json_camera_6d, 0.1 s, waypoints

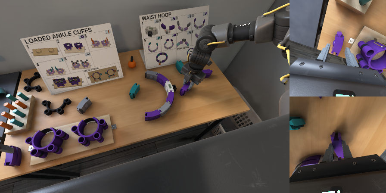R 237 -63 766, 0 53 85, 65 64 -40, 27. L -567 227 550, 0 53 85, 91 -36 22, 47. Head -16 58. Camera 666, 0 -53 -85
{"right": {"position": [0.237, -0.063, 0.766], "rotation": [0.756, -0.554, 0.350, 0.655, 0.640, -0.401], "gripper": 0.027}, "left": {"position": [-0.567, 0.227, 0.550], "rotation": [-0.422, -0.769, 0.481, 0.907, -0.358, 0.222], "gripper": 0.047}, "head": [-0.273, 1.013]}

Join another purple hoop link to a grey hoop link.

{"right": {"position": [0.237, -0.070, 0.754], "rotation": [0.756, -0.553, 0.350, 0.655, 0.640, -0.402], "gripper": 0.001}, "left": {"position": [-0.566, 0.226, 0.550], "rotation": [-0.419, -0.769, 0.483, 0.908, -0.355, 0.224], "gripper": 0.047}, "head": [-0.284, 0.998]}
